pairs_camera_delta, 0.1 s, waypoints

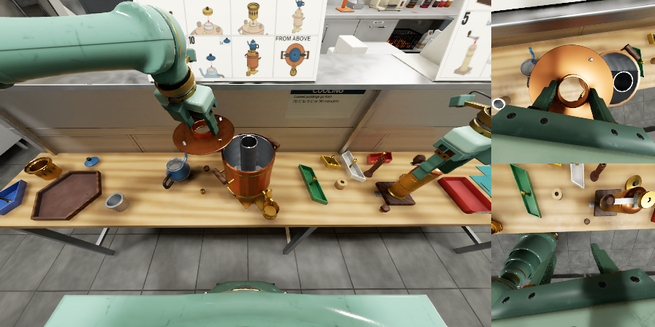R 451 17 393, 1 63 77, 98 -16 12, 66. L -112 -95 427, 11 39 91, 93 28 -23, 59. Base. Head 0 52. Camera 600, 0 -62 -78

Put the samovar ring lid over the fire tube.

R: position x=+0 y=+0 z=+0 rotation rx=+0.2 ry=-0.2 rz=-0.3 | L: position x=+92 y=+3 z=-10 rotation rx=+0.1 ry=+5.2 rz=+6.2 grip=-11 | base forward=+0 left=+0 turn_left=+0.0 | head pan=+0.2 tilt=-0.1
